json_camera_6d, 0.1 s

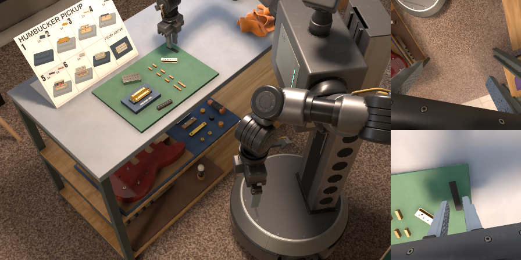R -98 -366 1911, 2 63 77, 64 -61 48, 24. L 140 139 1179, 3 63 78, 13 77 -63, 110. Camera 1301, -3 -63 -78
{"right": {"position": [-0.098, -0.366, 1.911], "rotation": [-0.771, -0.481, 0.417, 0.636, -0.606, 0.477], "gripper": 0.024}, "left": {"position": [0.140, 0.139, 1.179], "rotation": [0.991, -0.120, 0.064, 0.134, 0.768, -0.626], "gripper": 0.110}}

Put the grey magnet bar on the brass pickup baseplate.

{"right": {"position": [-0.098, -0.365, 1.914], "rotation": [-0.773, -0.479, 0.416, 0.634, -0.609, 0.477], "gripper": 0.024}, "left": {"position": [0.140, 0.139, 1.179], "rotation": [0.991, -0.120, 0.065, 0.134, 0.768, -0.626], "gripper": 0.110}}
